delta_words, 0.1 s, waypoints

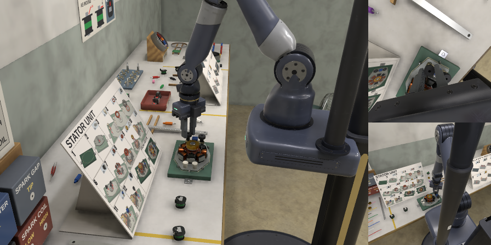R 25 616 1122, 0 100 0, 77 0 64, 25. Base. Camera 1483, 1 46 89, 100 -2 0

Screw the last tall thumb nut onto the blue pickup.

R up 1 cw 42 close 4 B499500500
